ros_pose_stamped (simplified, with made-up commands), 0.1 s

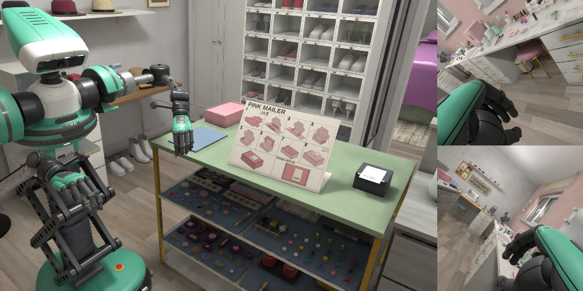R 527 -203 1039, 67 -1 -75, 75 0 67, 24, tips 15 27 125, 24 67 125, 6 66 125, -10 40 67, -21 39 59. L 430 237 1007, 14 -12 -98, -69 70 -18, 14, tips 15 -33 125, 21 -61 125, 4 -61 125, -12 -62 121, -28 -64 109. Base. Camera 1220 -599 1594, -53 73 -44, 80 59 3
right_pose: {position: {x: 0.5269, y: -0.2031, z: 1.0389}, orientation: {x: 0.663, y: 0.658, z: 0.250, w: 0.254}}
right_gripper: {position: 0.0243}
right_thumb: {thumb_x: 0.0154, thumb_y: 0.0269, thumb_z: 0.1247}
right_index: {index_x: 0.0237, index_y: 0.0667, index_z: 0.1255}
right_middle: {middle_x: 0.0059, middle_y: 0.0657, middle_z: 0.1254}
right_ring: {ring_x: -0.0099, ring_y: 0.0402, ring_z: 0.0666}
right_little: {little_x: -0.0214, little_y: 0.0389, little_z: 0.0592}
left_pose: {position: {x: 0.4297, y: 0.2366, z: 1.0073}, orientation: {x: -0.377, y: 0.922, z: -0.081, w: 0.041}}
left_gripper: {position: 0.0137}
left_thumb: {thumb_x: 0.0148, thumb_y: -0.0325, thumb_z: 0.1246}
left_index: {index_x: 0.0213, index_y: -0.0611, index_z: 0.1252}
left_middle: {middle_x: 0.0037, middle_y: -0.0614, middle_z: 0.1255}
left_ring: {ring_x: -0.0121, ring_y: -0.0620, ring_z: 0.1212}
left_little: {little_x: -0.0278, little_y: -0.0639, little_z: 0.1094}
base: {forward: 0.0000, left: 0.0000, turn_left: 0.000}

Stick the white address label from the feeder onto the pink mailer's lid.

right_pose: {position: {x: 0.5279, y: -0.2030, z: 1.0384}, orientation: {x: 0.663, y: 0.658, z: 0.249, w: 0.254}}
right_gripper: {position: 0.0242}
right_thumb: {thumb_x: 0.0153, thumb_y: 0.0271, thumb_z: 0.1247}
right_index: {index_x: 0.0238, index_y: 0.0664, index_z: 0.1246}
right_middle: {middle_x: 0.0059, middle_y: 0.0659, middle_z: 0.1255}
right_ring: {ring_x: -0.0100, ring_y: 0.0401, ring_z: 0.0667}
right_little: {little_x: -0.0212, little_y: 0.0389, little_z: 0.0591}
left_pose: {position: {x: 0.4306, y: 0.2369, z: 1.0068}, orientation: {x: -0.377, y: 0.922, z: -0.081, w: 0.040}}
left_thumb: {thumb_x: 0.0154, thumb_y: -0.0318, thumb_z: 0.1238}
left_index: {index_x: 0.0213, index_y: -0.0613, index_z: 0.1252}
left_middle: {middle_x: 0.0037, middle_y: -0.0612, middle_z: 0.1260}
base: {forward: 0.0282, left: -0.0003, turn_left: 0.001}
